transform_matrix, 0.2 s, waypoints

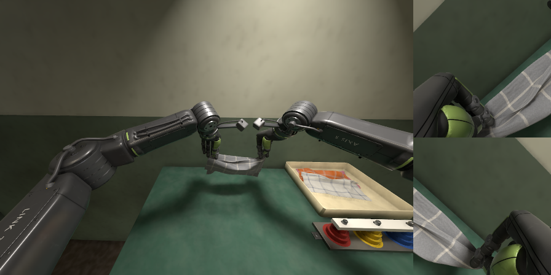R 582 -190 1002, 0 2 -100, 98 17 0, 0, tips 11 53 117, 20 39 121, 4 62 124, -12 47 121, -28 87 110. L 578 -8 998, 0 -2 -100, -99 14 0, 0, tips 12 -53 120, 21 -45 124, 3 -61 125, -13 -49 121, -28 -51 109. Base. Camera 115 8 1305, 90 3 -44, 4 -100 0
right matrix: -0.174 0.985 0.002 0.582 0.985 0.174 0.015 -0.190 0.015 0.005 -1.000 1.002; gripper: 0.000; thumb: 0.011 0.053 0.117; index: 0.020 0.039 0.121; middle: 0.004 0.062 0.124; ring: -0.012 0.047 0.121; little: -0.028 0.087 0.110
left matrix: -0.139 -0.990 0.000 0.578 -0.990 0.139 -0.019 -0.008 0.019 -0.002 -1.000 0.998; gripper: 0.000; thumb: 0.012 -0.053 0.120; index: 0.021 -0.045 0.124; middle: 0.003 -0.061 0.125; ring: -0.013 -0.049 0.121; little: -0.028 -0.051 0.109
base: 0.000 0.000 0.000

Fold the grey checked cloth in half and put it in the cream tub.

right matrix: -0.165 0.986 -0.003 0.582 0.986 0.165 0.029 -0.193 0.029 0.002 -1.000 1.002; thumb: 0.019 0.069 0.107; index: 0.018 0.026 0.113; middle: 0.004 0.054 0.121; ring: -0.012 0.048 0.122; little: -0.028 0.088 0.110
left matrix: -0.152 -0.988 -0.001 0.578 -0.988 0.152 -0.021 -0.011 0.021 -0.002 -1.000 0.998; thumb: 0.020 -0.080 0.103; index: 0.018 -0.028 0.115; middle: 0.005 -0.049 0.120; little: -0.027 -0.051 0.109
base: -0.004 -0.103 0.007
